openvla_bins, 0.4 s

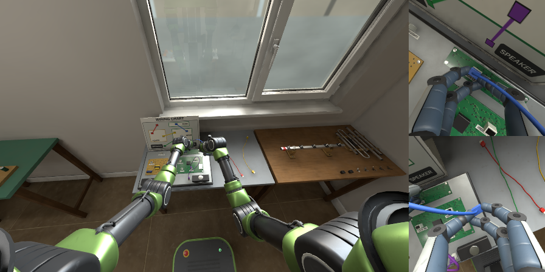R 25 115 918, 13 37 92, 97 14 -20, 0, tips 0 -12 144, 12 15 146, -12 -7 140. L -149 112 1048, -28 42 86, 83 -35 44, 0, tips 0 8 142, 12 -19 148, -12 6 141. Base. Camera 1668, 0 -67 -74

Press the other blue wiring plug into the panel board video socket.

128 128 128 128 128 128 0 128 128 128 128 128 128 128 128 128 128 129 130 128 128 128 0 128 128 128 128 128 128 128 128 128 128 128 128
